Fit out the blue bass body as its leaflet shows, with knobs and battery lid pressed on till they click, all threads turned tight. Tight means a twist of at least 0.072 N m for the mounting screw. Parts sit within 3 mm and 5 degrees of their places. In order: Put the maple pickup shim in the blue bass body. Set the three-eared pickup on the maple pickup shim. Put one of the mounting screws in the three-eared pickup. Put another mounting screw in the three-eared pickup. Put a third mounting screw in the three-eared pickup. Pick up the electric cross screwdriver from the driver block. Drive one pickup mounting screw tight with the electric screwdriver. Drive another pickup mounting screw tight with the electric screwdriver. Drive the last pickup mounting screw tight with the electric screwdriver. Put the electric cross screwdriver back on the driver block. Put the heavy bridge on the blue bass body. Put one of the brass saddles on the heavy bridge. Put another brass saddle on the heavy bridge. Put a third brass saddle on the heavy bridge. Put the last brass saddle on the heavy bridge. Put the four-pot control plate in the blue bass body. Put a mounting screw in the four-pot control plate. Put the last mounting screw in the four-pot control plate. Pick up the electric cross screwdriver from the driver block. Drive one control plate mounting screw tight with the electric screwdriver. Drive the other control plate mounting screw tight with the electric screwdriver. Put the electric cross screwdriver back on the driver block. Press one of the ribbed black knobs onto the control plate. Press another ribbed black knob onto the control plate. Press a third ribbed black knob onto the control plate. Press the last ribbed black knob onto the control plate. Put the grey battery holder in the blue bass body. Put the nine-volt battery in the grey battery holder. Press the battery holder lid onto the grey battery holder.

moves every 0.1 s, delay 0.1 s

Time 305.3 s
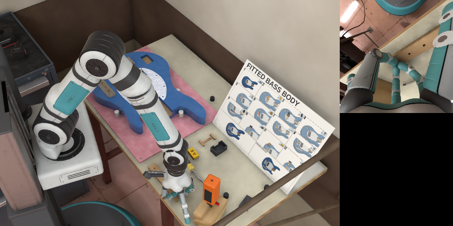C548 R496835458500600500582500558004t500490633i613463629m507508633r494507634l387464629e450682466

Ri494502505l506502505
Rt500502498i494502505m498498498r502499499
Ri494502505l506502505
Rt500502499i494502504m497498498l506502504
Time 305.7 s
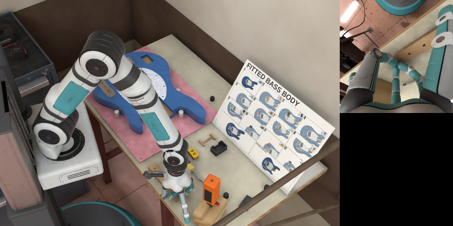C548 R496835458500600500582500558004t500491632i607465634m507508633r493507633l393465634e450682466

Ri494502504l506502504
Ri494502504l506502504
hold
R500500500t500503498i497501502l503501502
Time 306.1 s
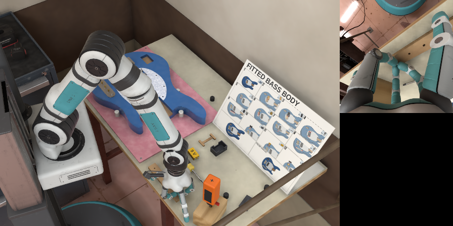C548 R496835458500600500582500558004t500491632i601467638m507508633r493507633l399468638e450682466

R500499499
R500498499m497497498r503498498l502500501
R500497499
R500494499i499500501l501500501
